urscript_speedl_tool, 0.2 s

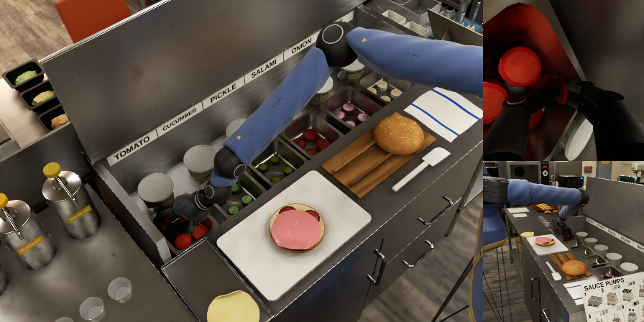R -326 1320 851, -69 72 7, -72 -69 6, 10, tips 0 -16 176, 15 16 177, -15 16 177. Base. Camera 1369, -5 77 64, 100 7 0

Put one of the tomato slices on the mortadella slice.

speedl(in_tool([0.003, -0.004, 0.005, 0.07, 0.01, -0.01]), a=5)
rq_move(240)
set_thumb([0.000, 0.000, 0.000])
set_index([0.000, 0.000, 0.000])
set_middle([0.000, 0.000, 0.000])
set_base([0.000, 0.000, 0.00])
